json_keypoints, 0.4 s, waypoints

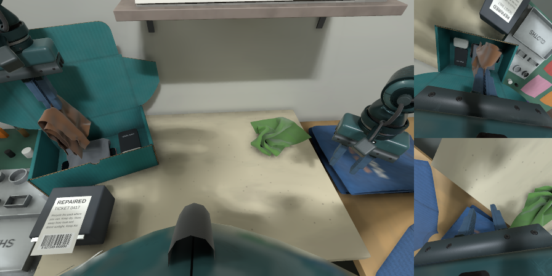R 363 -343 105, 0 -1 -100, 59 81 0, 34. L 465 304 230, -1 -1 -100, -31 95 0, 2. Base. Head -3 48. Camera 108 -4 499, 67 -4 -74, -5 -100 0
{"right": {"points": [362.7, -342.6, 224.6, 346.8, -364.8, 104.8, 378.5, -321.6, 104.5]}, "left": {"points": [466.0, 304.9, 350.0, 461.9, 314.9, 230.0, 468.8, 293.7, 230.1]}, "base": [0.0, 0.0, 0.000], "head": [-0.053, 0.838]}

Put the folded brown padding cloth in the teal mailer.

{"right": {"points": [362.4, -342.1, 224.7, 346.6, -364.6, 104.8, 378.3, -321.3, 104.6]}, "left": {"points": [470.7, 368.6, 327.5, 466.8, 377.7, 207.5, 473.4, 358.8, 207.5]}}
